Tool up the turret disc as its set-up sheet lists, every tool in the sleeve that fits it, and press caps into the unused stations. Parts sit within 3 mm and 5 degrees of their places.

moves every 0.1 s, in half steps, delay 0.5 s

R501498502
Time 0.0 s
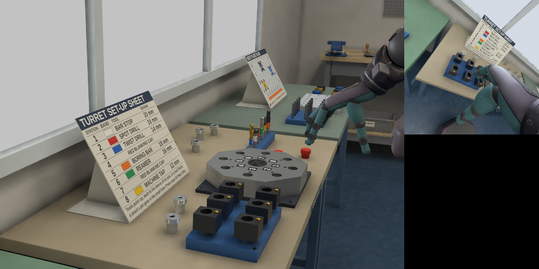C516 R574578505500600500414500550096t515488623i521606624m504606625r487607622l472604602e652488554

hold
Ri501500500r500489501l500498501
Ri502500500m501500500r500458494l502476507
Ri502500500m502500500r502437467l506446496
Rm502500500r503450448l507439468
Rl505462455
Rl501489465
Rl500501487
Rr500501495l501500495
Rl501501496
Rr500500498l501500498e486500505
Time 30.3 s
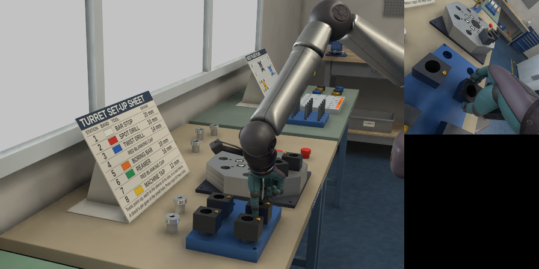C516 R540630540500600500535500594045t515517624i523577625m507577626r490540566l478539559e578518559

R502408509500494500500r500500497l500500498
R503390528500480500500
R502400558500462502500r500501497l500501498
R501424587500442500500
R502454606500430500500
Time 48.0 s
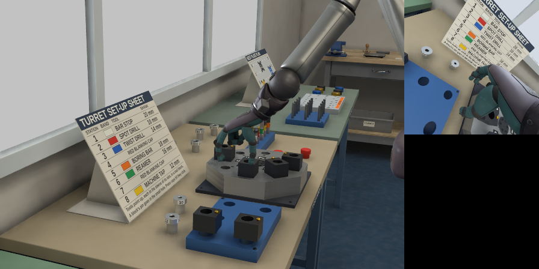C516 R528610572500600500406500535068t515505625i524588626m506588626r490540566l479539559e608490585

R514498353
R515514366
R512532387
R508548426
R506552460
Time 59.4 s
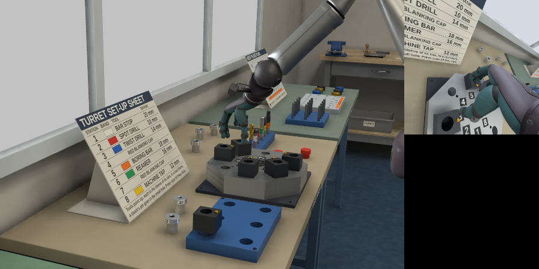C516 R528608616500600501439500579069t515505625i523589626m506588626r490540566l479539559e610493594

R469500352500474502500
R471500353500474502500
R471500353500474500500
R471500353500474500500
R471500353500472500500
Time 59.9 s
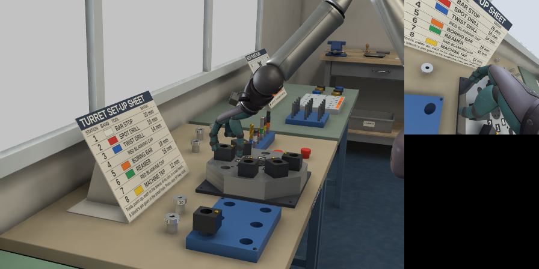C516 R522609586500600500425500566069t515505625i523589626m506588626r490540566l479539559e605493586

R471500353498472500500
R471502354498474500500
R475518370498476500500
R480536392500480502500
R487550429500486502500
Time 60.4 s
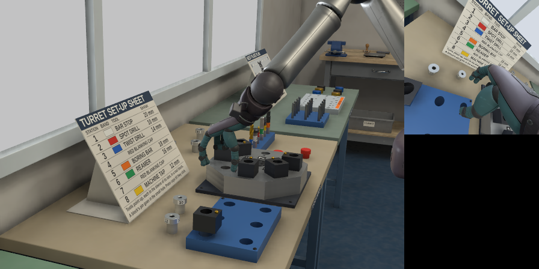C516 R515609556500600501414500552069t515505625i523589626m506588626r490540566l479539559e598496577

R493552461
R500538485
hold
hold
hold
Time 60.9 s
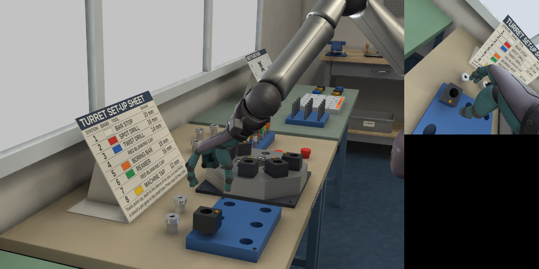C516 R509612530500600500407500536069t515505625i523589626m506588626r490540566l479539559e589503568

hold
hold
hold
R503498503
hold
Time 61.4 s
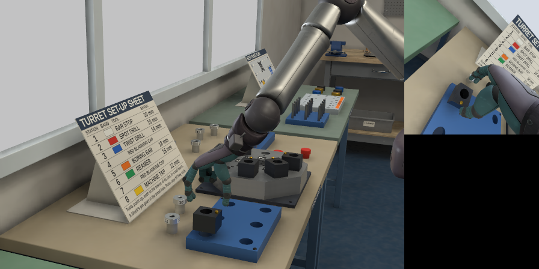C516 R509619526500600500406500534069t515505625i523589626m506588626r490540566l479539559e585508565

hold
R501510502
R501524502
R504542501
R504552501
R504550499
R502540500t500503500i500496500m500495500
R502524500
R502512500t500503500i500496500m500495500
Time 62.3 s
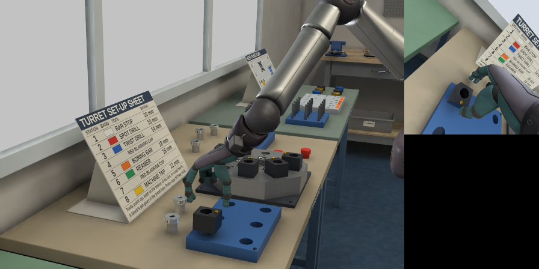C516 R509620527500600500406500535069t515505625i523589626m506588626r490540566l479539559e584509565

Rt500503500i500496500m500494500
R504502501t500503500i500496500m500494500
Rt500503500i500495500m500494499
R504500501t500504500i500495500m500500499
Rt500504500i500495500
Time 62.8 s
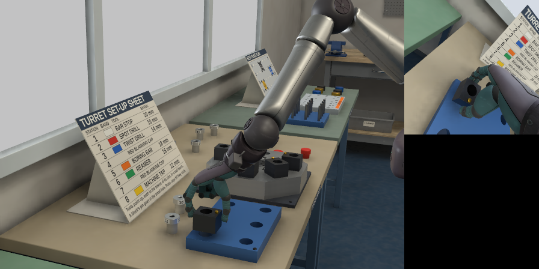C516 R509629527500600500406500535064t515507625i523586626m506585626r490540566l479539559e581514563

Rt500504499i500498499m500496499
Rt501517498i499490499m500489498r500500497l500500498
Rt502530494i499483497m499483496
R502488500t502535492i499481497m499482495r500500497l501500497
R504468501t502536491i499480496m499480495r500500497
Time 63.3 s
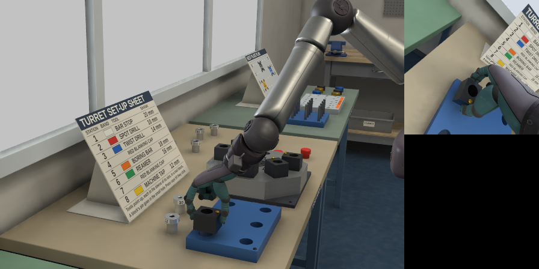C516 R509630527500600500406500535054t515510625i523580626m506580626r490540566l479539559e580515563

R503438503500502500500i498480496l501501498
R505404505500504500500r500500497l501501498
R515378522500514500500t503537490l500500498
R530378547500526500500r500501497l500500498
R545396577500544500500e564428518
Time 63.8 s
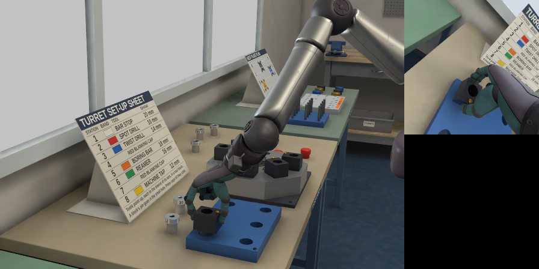C516 R509630527500600500406500535050t515513624i524578625m506578625r490540563l479539557e580515563

R559426603500558500500r500501497l500501498
R569450620500570500500
R575464630500576500500
R577470635500578500500t502537490r500501499l500501499
R577474637500580500500
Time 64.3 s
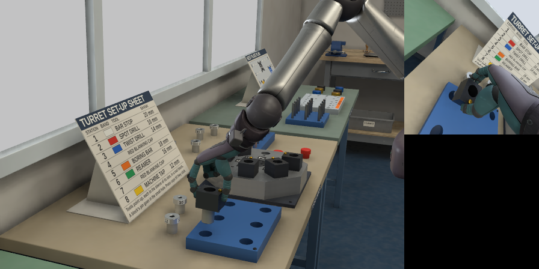C516 R510614530500600500408500540050t516513625i523577625m506577626r490540560l479540554e588505566

R577474637500580500500
R577474637500580498500
R577474635500580498500
R577474635500580498500
R577476635502580499500
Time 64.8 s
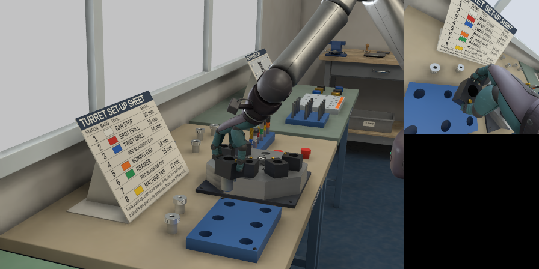C516 R523604552500600500435500576050t516513625i523577625m506577626r490541557l478541551e599494570

R577476637502580500500
R577476637500578500500e522492526
R577474637500578500500
R577474635500578500500
R578474633500578500500
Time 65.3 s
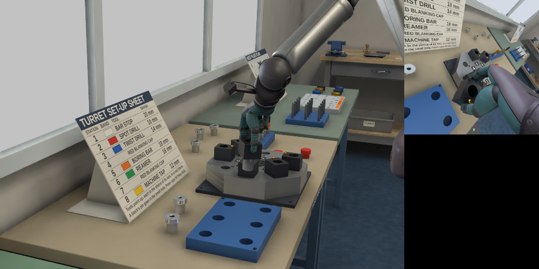C516 R538600579500600499485501599050t516513625i523577625m506577626r490542556l478542551e607489576

R577474635500580498500
R577476635500580498500
R576490631500576498500
R572514623500572500500
R561544602500560500500
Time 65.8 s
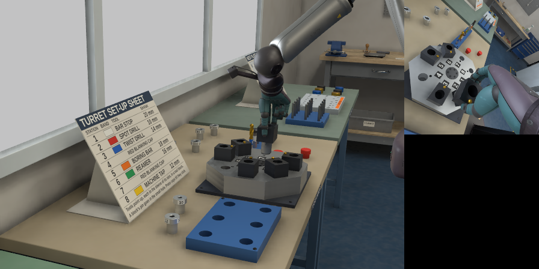C516 R553597606499600500538501592050t516513625i523577625m506577626r490542556l478542551e612487582

R544574573500542500500
R529586542500526500500
R514578520
R507556506
hold
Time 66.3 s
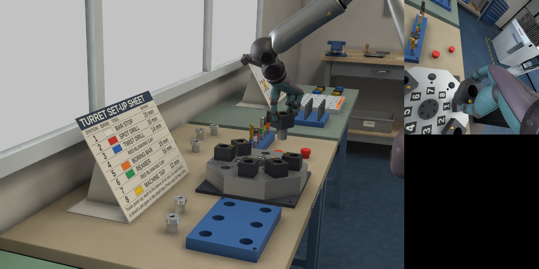C516 R568595632500600500581500559050t516513625i523578625m506577626r490542556l478542551e614489591

Rt501537490m500481493r500501499
hold
hold
R502494500
hold
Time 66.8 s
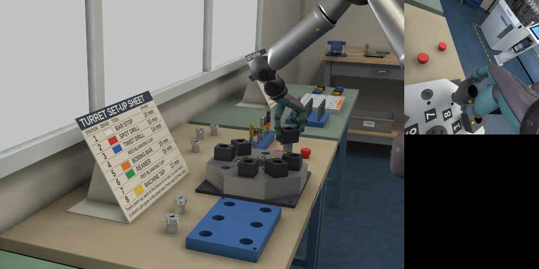C516 R573610642500600499591500542050t516513625i523578625m506577626r490542556l478542551e608498601

R504498501
R504500499
R504504499
R504508499e488508497
R504512501
R502516500
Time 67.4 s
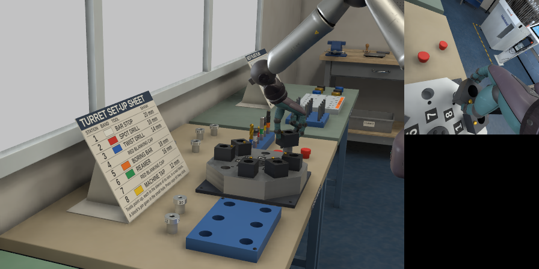C516 R573612642500600500591500542050t515513625i523577625m506577626r490543556l478542551e607499601

R502522500
R504530501
R504536501
R504536501
R504530501
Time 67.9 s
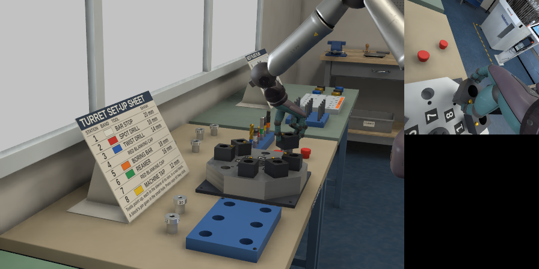C516 R573615642500600500591500542050t515513625i523577625m506577626r490543556l478542551e606500601

R504522501
hold
hold
R502498499
Rt504537490i499482496
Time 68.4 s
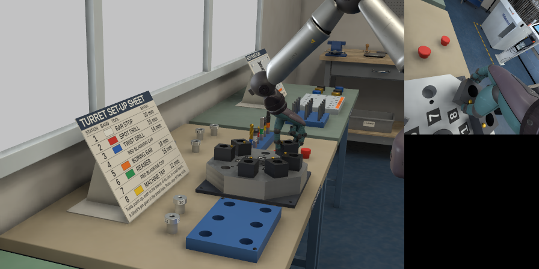C516 R573622642500600500591500542050t514512625i523577625m506577625r490543556l478542551e603504603

hold
hold
R502502500t502519498i499491499m500490498
R502500500t499500500i499500500m500499500
Rt500498500i500502500m500502500
R502496500t500496500i500504500m500504500
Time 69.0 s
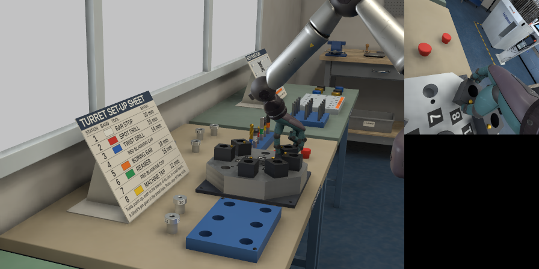C516 R574625642500600499591501542050t514512624i524577625m507577625r490543556l478542551e602506604

R500480498t500492500i500510500m500510500r500499502l500499501
R502460499t501501500i500501500m500500499r500497510l501497509
R502430499t501512499i500493499m500493498r500498509l501498508
R502408499t501504500i500496500m500495500r500499507l501499506
R502388500t500504500i500499500
R502378500
R502368500
R502366499e548450458
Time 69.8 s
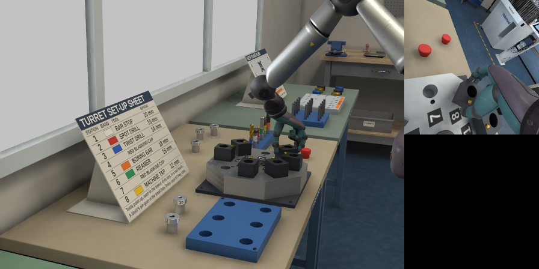C516 R573623642500600500591500542064t514505625i524585626m507585626r490541559l478540553e602505604

R502368499
R502384499
R502430499
R502480500
R502508500
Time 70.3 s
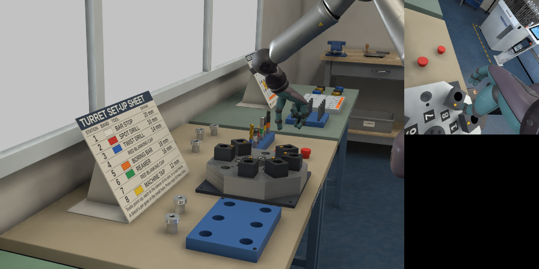C516 R574601642500600500591500542051t515514624i524580625m507579626r490540566l479539559e611494599

R502512500
hold
hold
hold
hold
